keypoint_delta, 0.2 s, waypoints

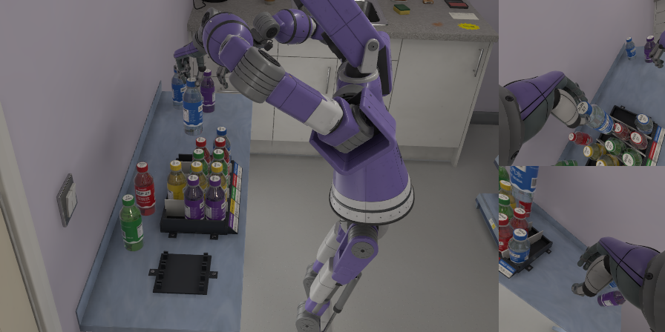R -31 838 1669, 0 100 0, -99 0 -11, 39, tips 15 20 124, 24 74 125, 7 74 125, -10 40 66. L -145 699 1407, -1 100 1, 81 1 -58, 24, tips 14 -28 124, 24 -66 126, 7 -66 125, -11 -44 55. Base. Camera 1082, 1 58 82, 100 -3 0

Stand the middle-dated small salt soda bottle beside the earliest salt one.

R500501500496500500505500500t500500500i500500500m500499500r500500500 L515513547487500511509500490t502480493i498512497m500509496r500500500 B499500500
